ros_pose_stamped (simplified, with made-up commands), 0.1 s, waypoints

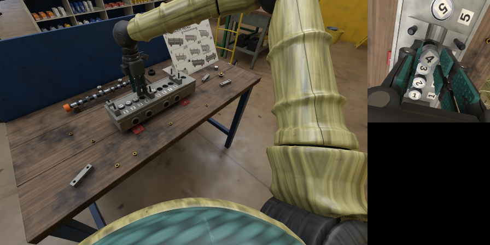R 764 -73 151, 1 0 -100, -94 -34 -1, 28. Base. Camera 124 -31 571, 63 -26 -73, -38 -92 0
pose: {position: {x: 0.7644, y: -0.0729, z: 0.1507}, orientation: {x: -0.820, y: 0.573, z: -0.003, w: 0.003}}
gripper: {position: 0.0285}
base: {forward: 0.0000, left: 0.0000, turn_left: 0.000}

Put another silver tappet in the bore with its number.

pose: {position: {x: 0.7653, y: -0.0724, z: 0.1472}, orientation: {x: -0.820, y: 0.573, z: -0.003, w: 0.003}}
gripper: {position: 0.0224}
base: {forward: 0.0002, left: 0.0000, turn_left: 0.000}
